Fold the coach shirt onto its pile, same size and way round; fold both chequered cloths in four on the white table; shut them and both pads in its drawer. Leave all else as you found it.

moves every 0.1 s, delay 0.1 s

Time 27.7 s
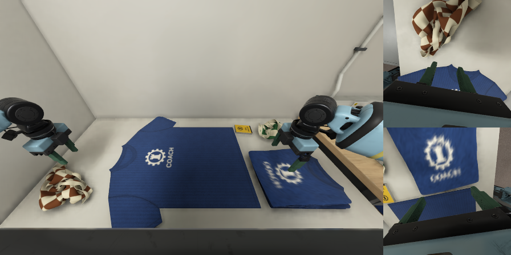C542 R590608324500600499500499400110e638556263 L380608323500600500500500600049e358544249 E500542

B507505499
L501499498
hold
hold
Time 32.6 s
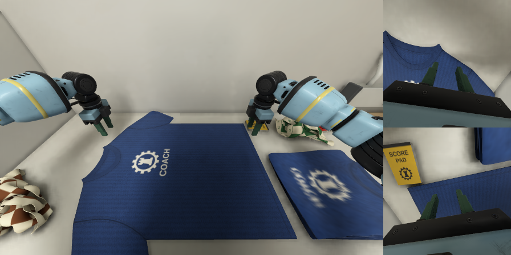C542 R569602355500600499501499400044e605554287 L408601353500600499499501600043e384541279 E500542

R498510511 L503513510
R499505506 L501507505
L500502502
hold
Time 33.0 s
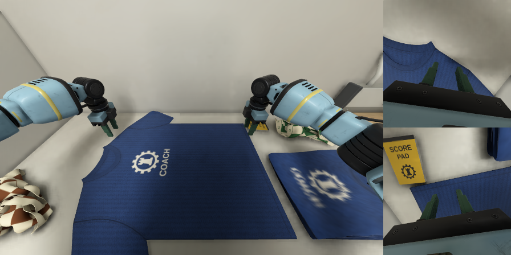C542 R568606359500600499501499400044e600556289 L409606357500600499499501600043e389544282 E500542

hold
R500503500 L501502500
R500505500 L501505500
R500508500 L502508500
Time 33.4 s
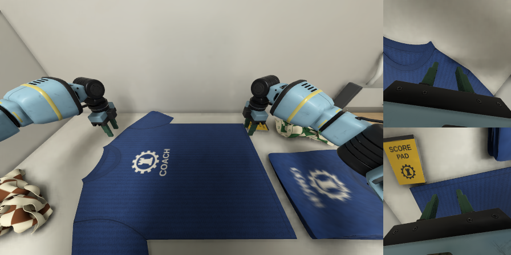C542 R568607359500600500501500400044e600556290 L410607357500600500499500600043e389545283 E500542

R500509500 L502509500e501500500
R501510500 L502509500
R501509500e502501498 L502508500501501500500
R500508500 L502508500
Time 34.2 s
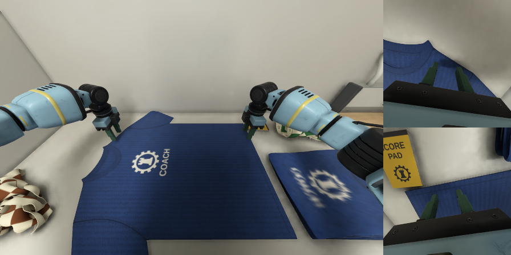C542 R568612359500600500501500400044e600558289 L411612357500600500499500600043e389546283 E500542

hold
hold
R500502500 L500502500
R500504500 L500504500
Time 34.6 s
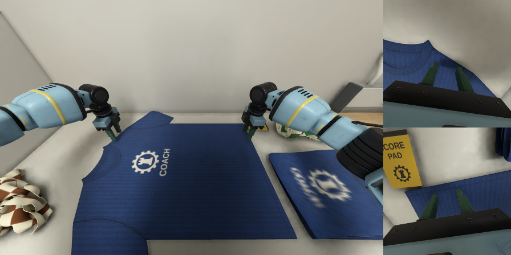C542 R568613359500600500501500400044e600558289 L411613357500600500499500600043e390546283 E500542

R500505500 L500505500
R500505500 L500505500
R500505500 L500505500
R500505500 L500506500
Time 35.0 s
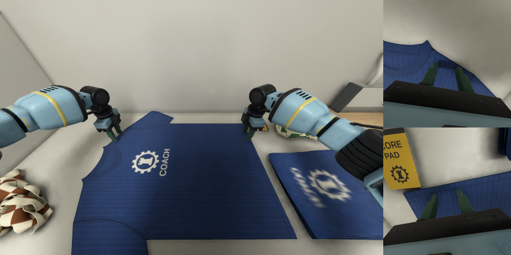C542 R568615359500600500501500400044e600559289 L411614357500600500499500600043e390547283 E500542

R500505501 L500505500
R500505501 L500505500
R499505500 L500505500
R499505500 L500505500
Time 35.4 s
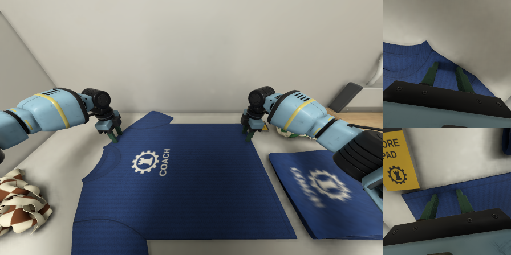C542 R568617359500600500501500400044e600560289 L411617357500600500499500600043e390548283 E500542

R500505500 L500505500499499500500
R500499500 L500500500500500500500
hold
L499500500500500500500
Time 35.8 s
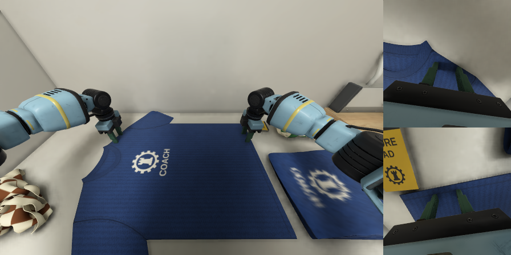C542 R568617359500600500501500400044e600560289 L411617357500600500500500600043e390549283 E500542

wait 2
L500501500
hold
R500502500 L500502500
R500504500 L500504500
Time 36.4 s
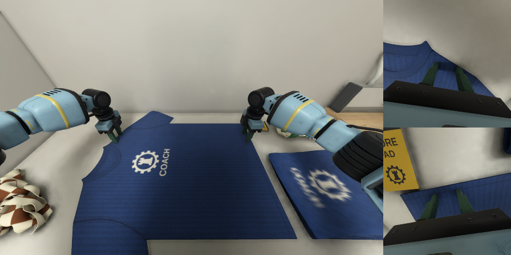C542 R568618359500600500501500400044e600561289 L411617357500600500499500600043e390549283 E500542

R500504500 L500505500
R500504500
R500505500
hold
L500505500
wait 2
R500505500500500500494 L500505500500500500495
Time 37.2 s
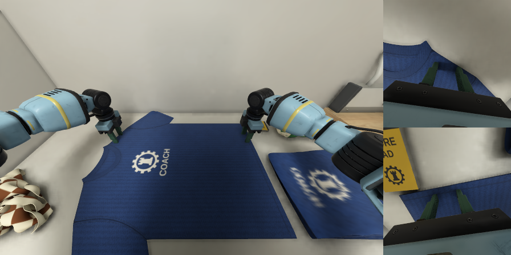C542 R568618359500600501501501400044e599561289 L411617357500600500499500600043e390549284 E500542

hold
R500504500
hold
R500504500499500500494 L500504500500500500495
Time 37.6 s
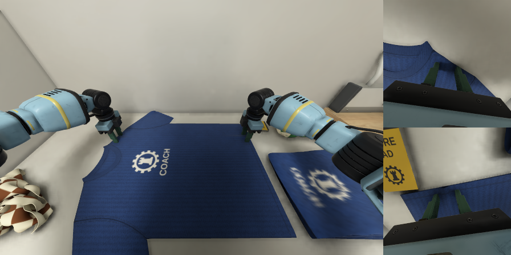C542 R568618359500600501501501400038e600561289 L411617357500600500499500600038e390549284 E500542

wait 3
L499505501
R500505501
hold
hold
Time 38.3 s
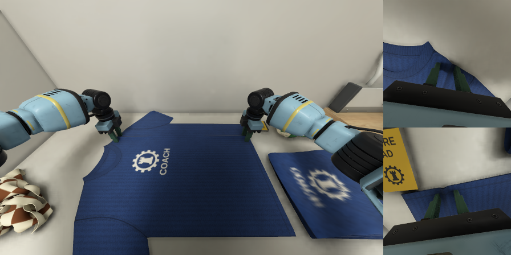C542 R568618359500600500501500400032e599561289 L411617357501600500499500600033e390549284 E500542

hold
R501504500
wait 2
R500505501500500500495 L499504500500500501494
hold
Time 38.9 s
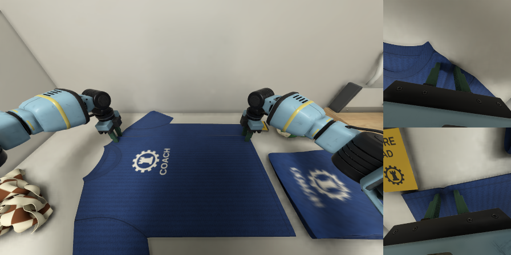C542 R568618359500600500501500400032e599561289 L411617357501600500499500600033e390549284 E500542

L500505501
L500505501500500500500
R501504500500500499494 L499505501500500500494
hold
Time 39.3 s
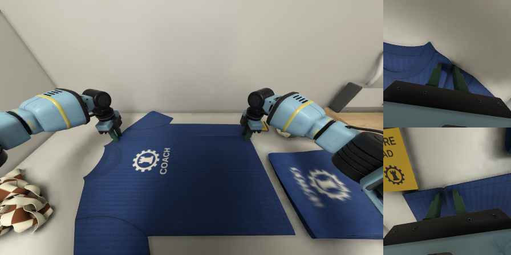C542 R568618359500600501501501400022e600561289 L411617357500600500499500600022e390549284 E500542

R501505500
R500505500499500500500
R501505500499500500494 L499505500500500500495
hold
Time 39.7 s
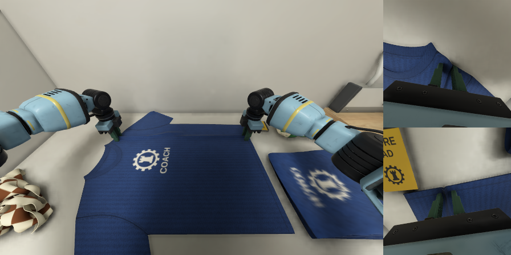C542 R568618359500600500501500400016e599561289 L411617357500600500499500600017e390549284 E500542

hold
hold
R501505500500500500495 L500505500500500501494
hold
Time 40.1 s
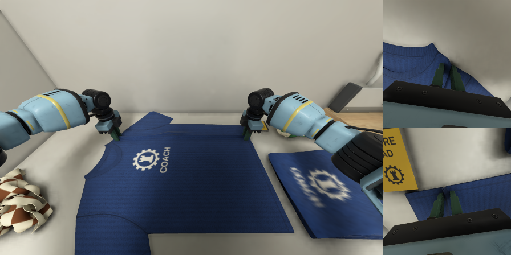C542 R568618359500600501501501400012e600561289 L411617357500600500499500600011e390549284 E500542

hold
hold
R500505501499500499496 L499505501499500500497
L499505501499500500497
L499505500500500500497
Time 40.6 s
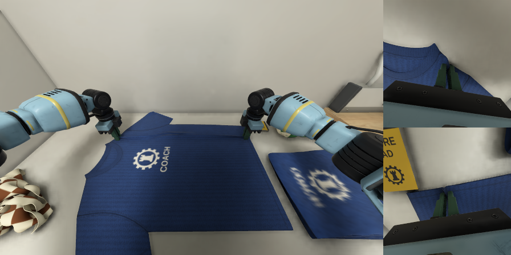C542 R568618359500600500501500400006e599561289 L411617357500600500499500600007e391549284 E500542

hold
R501504500500500500495
hold
R500505500
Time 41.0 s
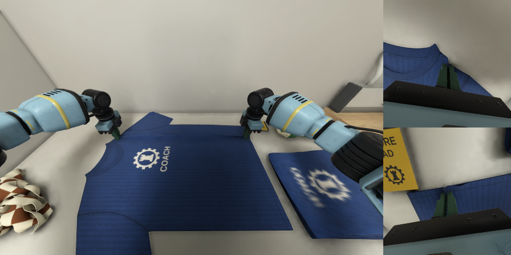C542 R568618359500600500501500400004e599561289 L411617357501600500499500600004e390549284 E500542

L499504500500500500490
hold
L499505500
hold
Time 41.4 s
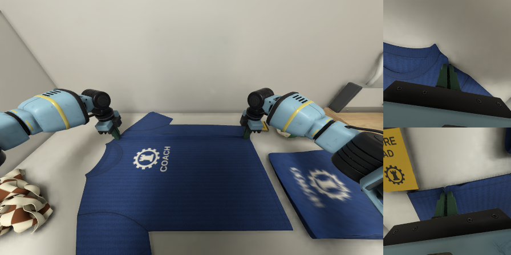C542 R568618359500600501501501400004e599561289 L411617357501600501499499600003e390549283 E500542

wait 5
R500500500 L499500500499500501500
R500495500 L499495501
R500487500 L499488501
R500480500 L499480501500499500500
R500475501502500500500 L499474503502499501500
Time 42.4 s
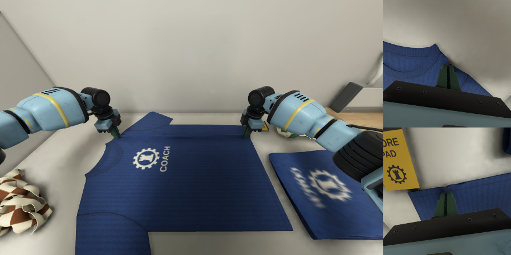C542 R568616359500600500501500400004e600560289 L411615357500600500499500600003e390548283 E500542

R500472505505500500500 L499472505505499501500
R500470507507500500500 L498471507507500500500
R499470508509500500500 L498471509509500500500
R499471509510500500500 L499470510510500500500e492485493
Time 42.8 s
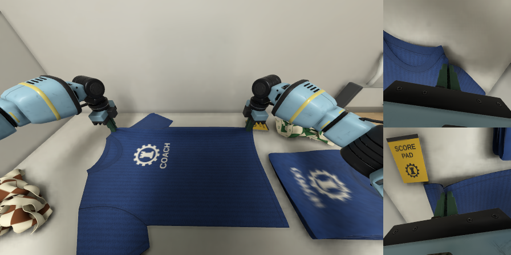C542 R568604361500600506501506400004e602555289 L410603359499600506499494600003e388543281 E500542

R499471510510500500500 L499470509510500500500e492486493
R499471509510500500500 L498470509510500500500e492487492
R499471509510500500500 L498471509510500500500
R499474508509500500500 L498474509509500500500
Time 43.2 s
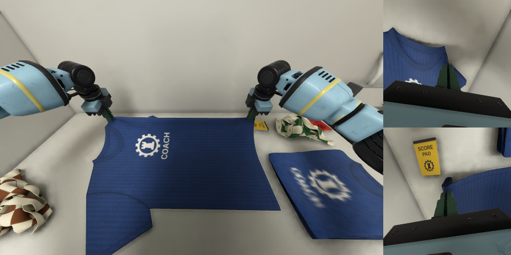C542 R567591365500598521501521402004e604551288 L410590363499598521499479598003e384538278 E500542

R499478507508500500500 L499478507508500500500
R500483506506500500500 L499484505506500501500
R500488504504500500500 L499488504504500500500
R500495502 L500494503502500500500
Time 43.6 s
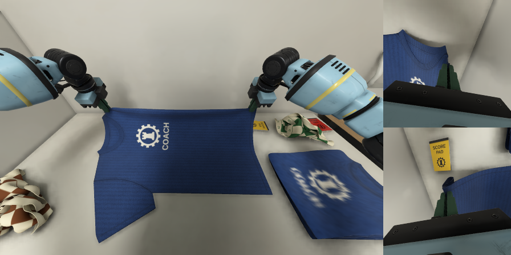C542 R567581368500595532501532405004e606548287 L409580366499595532499468595003e382535276 E500542

R500498501501500500500
R500500500e502497499
hold
hold
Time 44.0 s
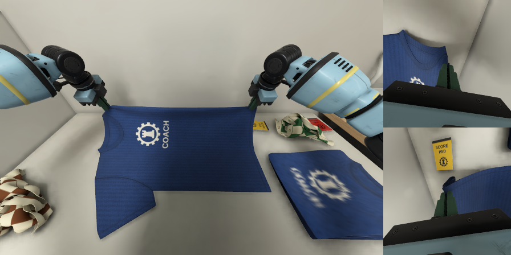C542 R567580368500594534501534406004e606547287 L409579367499594533499467594003e382534276 E500542

hold
hold
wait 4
R500498500 L500499500
R500492500501500500500e498501500 L500492500501500500500e500503500
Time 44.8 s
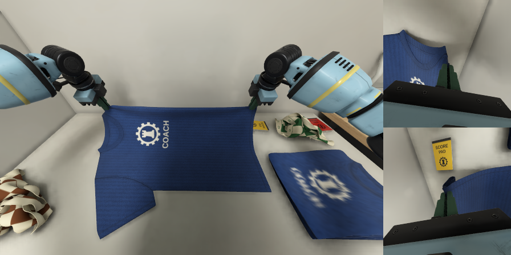C542 R567580368500594534501534406004e606546287 L409579367499594533499467594003e382534276 E500542

R500482500e495498499 L500482500e501503500
R500474500501500500500e492490499 L499474499501500500500e503497500
R500470500501500500500e491484498 L499470500501500500500e506493500
R500470500501500500500e491481497 L499470500e507489500
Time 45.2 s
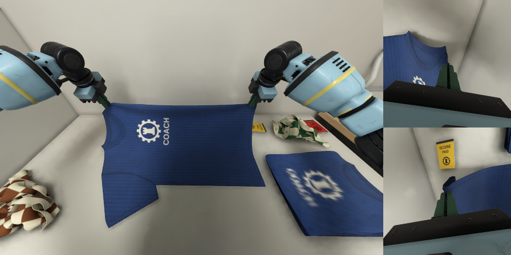C542 R567577372500594535501535406004e603551290 L409576370499594535499465594003e384542280 E500542

R500474500501500500500e492481496 L500474500501499501500e508486499
R500478500501500500500e492481495 L500478499e508485498
R500477500e490479494 L500477500501500500500e509483497
R500477500e489478493 L500478500e511483497
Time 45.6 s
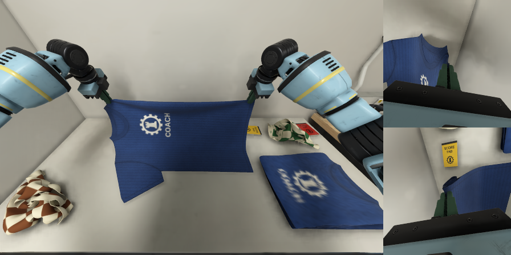C542 R567577377499593536501536407004e601554294 L409576376499593536499464593003e386546285 E500542

R500479500e487478493 L500480500e513483497
R500483500e485480492 L500484500e516485497
R500488501e482481491 L500487500e520486497
R500496501499500500500e478483490 L500497501499500501500e525488497
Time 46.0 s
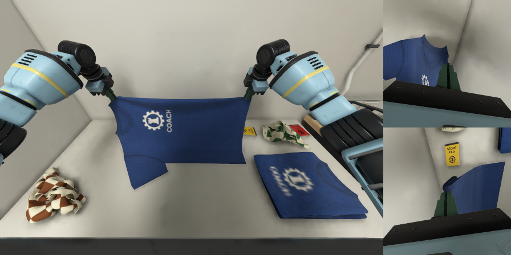C542 R567579389499593536501536407004e593554302 L409578388499593536499464593003e394549295 E500542

R500506501498500500500e483494495 L500507501498500501500e520498500
R500510501e492503499 L500510501
Re500507502
hold
